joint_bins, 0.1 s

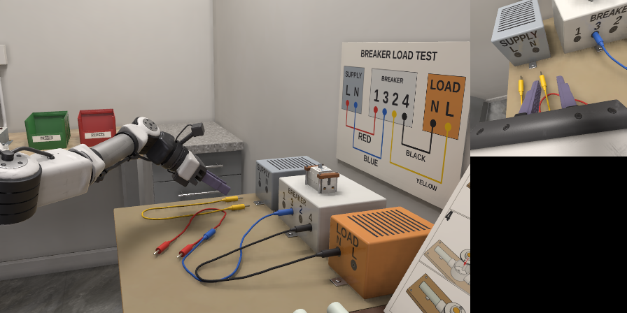R joints 81 73 -96 116 -156 68 69, 803 -222 72, 73 -32 -60, -40 -92 0, 30. Torso joints 632. Camera 213 -1001 401, 61 75 -25, 78 -63 -1

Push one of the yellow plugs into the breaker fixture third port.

126 126 127 128 123 129 130 70 128
